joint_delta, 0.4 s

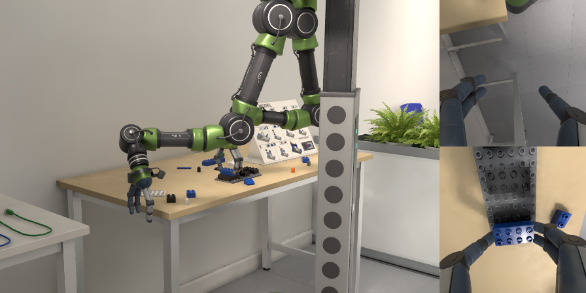R joints -42 -20 119 -33 -81 -115, 324 -74 825, -4 3 -100, -92 38 5, 57, tips 0 -35 144, 12 39 146, -12 39 146. L joints 31 14 79 -39 -104 -77, 426 509 802, 0 0 -100, -77 64 0, 88, tips 0 53 145, 12 -52 146, -12 -52 146. Torso joints 662. Base. Camera -322 2029 1310, 30 -94 -17, -95 -31 0

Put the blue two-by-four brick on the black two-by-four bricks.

R484495500480499516485t500528492i500473494m500473494 L500500502500498498501t500500499i500500500m500500500 T499 B500500500
